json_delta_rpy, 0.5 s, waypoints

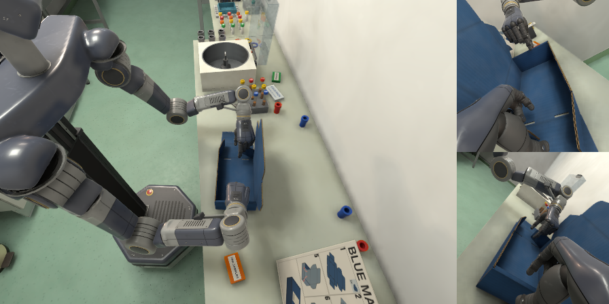R 489 -107 93, 2 27 -96, 4 96 27, 29, tips 16 5 125, 16 53 126, 6 46 61, -10 42 56, -22 41 52. L 507 136 47, -14 -14 -98, -23 97 -11, 39, tips 16 -9 125, 16 -82 126, 6 -43 74, -10 -40 63, -21 -39 58. Base. Camera 487 -425 838, -2 57 -82, 100 3 0

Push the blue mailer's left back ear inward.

{"right": {"position": {"x": 20.2, "y": 52.4, "z": 12.7}, "rotation": {"roll": -14.6, "pitch": -9.3, "yaw": -0.4}, "grip": 0.71, "thumb": {"thumb_x": -1.0, "thumb_y": -17.0, "thumb_z": -2.0}, "index": {"index_x": -1.3, "index_y": 46.0, "index_z": -0.1}, "middle": {"middle_x": 0.0, "middle_y": -2.8, "middle_z": 12.4}, "ring": {"ring_x": 0.1, "ring_y": -1.8, "ring_z": 7.5}, "little": {"little_x": -0.2, "little_y": -1.1, "little_z": 5.9}}, "left": {"position": {"x": -8.9, "y": 0.1, "z": 41.8}, "rotation": {"roll": -2.4, "pitch": -3.7, "yaw": 6.9}, "grip": 0.51, "thumb": {"thumb_x": -1.0, "thumb_y": 6.2, "thumb_z": -1.2}, "index": {"index_x": -1.1, "index_y": -8.1, "index_z": -1.2}, "middle": {"middle_x": 0.0, "middle_y": -0.2, "middle_z": -0.5}, "ring": {"ring_x": 0.0, "ring_y": 0.1, "ring_z": 2.8}, "little": {"little_x": 0.1, "little_y": 0.0, "little_z": 2.7}}, "base": {"forward": 0.0, "left": 0.1, "turn_left": 0.0}}
